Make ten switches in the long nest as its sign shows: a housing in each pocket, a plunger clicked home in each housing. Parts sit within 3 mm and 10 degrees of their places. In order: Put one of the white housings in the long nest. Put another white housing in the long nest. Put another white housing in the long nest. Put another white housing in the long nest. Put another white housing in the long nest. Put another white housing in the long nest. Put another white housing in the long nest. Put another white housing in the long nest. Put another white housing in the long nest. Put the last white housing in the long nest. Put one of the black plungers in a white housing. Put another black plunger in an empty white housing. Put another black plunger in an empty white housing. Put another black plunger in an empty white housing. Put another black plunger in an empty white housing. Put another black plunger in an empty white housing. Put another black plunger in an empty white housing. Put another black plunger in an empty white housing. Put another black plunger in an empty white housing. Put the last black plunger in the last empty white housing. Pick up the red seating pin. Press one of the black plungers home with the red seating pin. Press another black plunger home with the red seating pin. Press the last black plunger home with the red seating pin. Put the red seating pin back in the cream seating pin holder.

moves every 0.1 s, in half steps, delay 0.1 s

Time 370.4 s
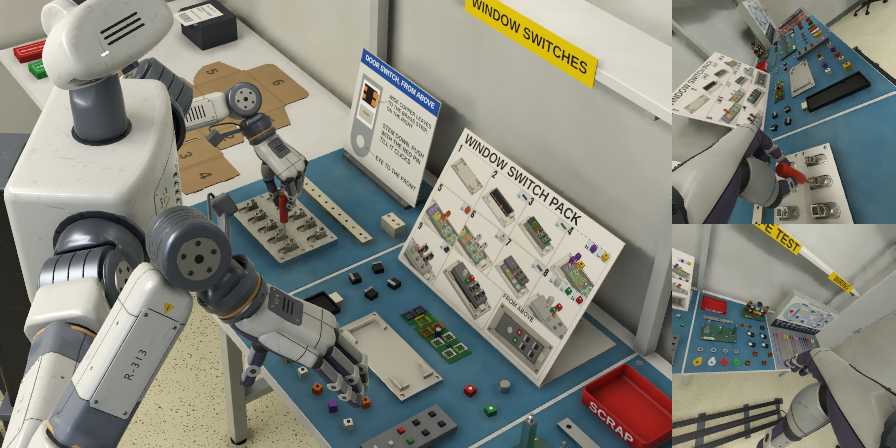C539 R487714450500600500600500495096t515488623i521606624m504606625r487607622l472604602e419724411 L472826671504600497422505562005t516468624i516441625m507455563r489457556l478458551e381779655

L499500498
hold
hold
L500496500
L500492500
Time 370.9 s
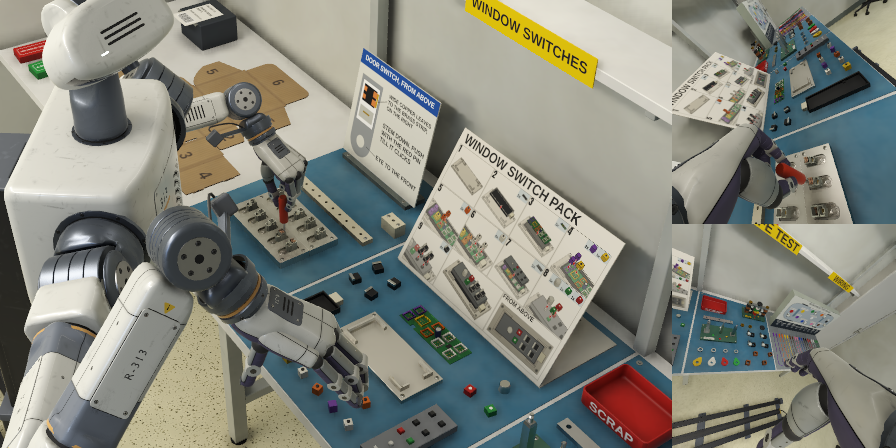C539 R488714450500600500600500495096t515488623i521606624m504606625r487607622l472604602e419724411 L472826671504600497422505562005t516468624i516441625m507455563r489457556l478458551e381779655

L500486500
L497486497
L496488495
hold
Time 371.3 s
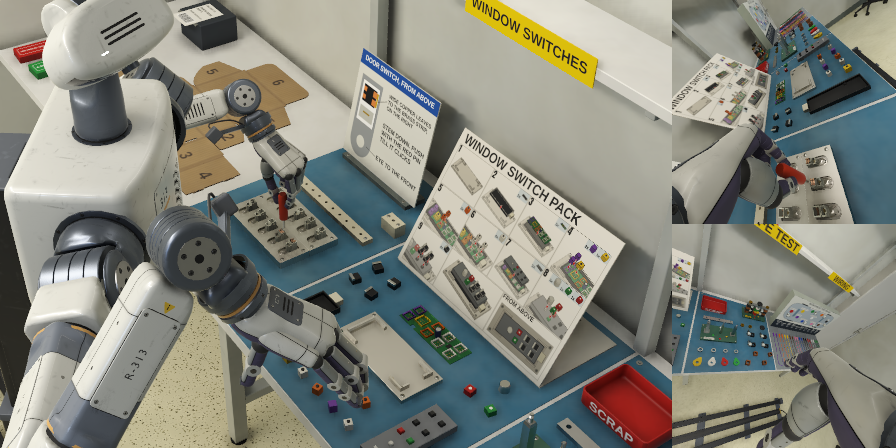C539 R488714450500600500600500495096t515488623i521606624m504606625r487607622l472604602e419724411 L472823671504600497422505562005t516468624i516441625m507455563r489457556l478458551e380778655

hold
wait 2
L500498500
L495498497
L486502493
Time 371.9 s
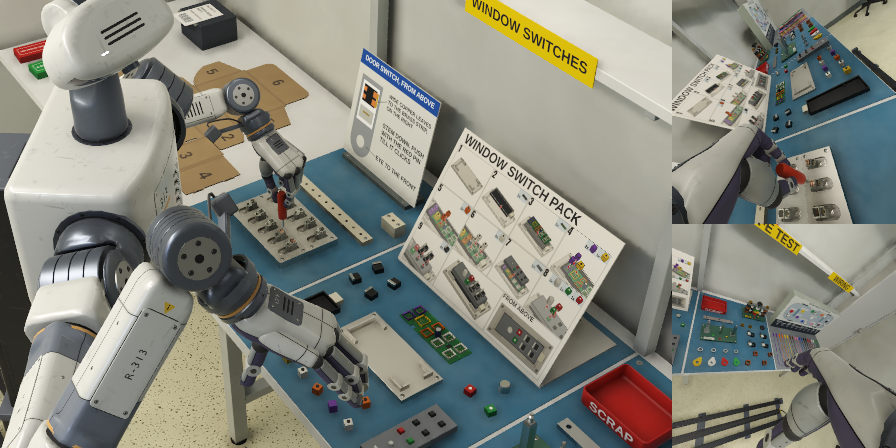C539 R488714450500600500600500495096t515488623i521606624m504606625r487607622l472604602e419724411 L471823670504600497422505562005t516468624i516441625m507455563r489457556l478458551e380778655

L484508490
L488510492
L493512495
L497512500
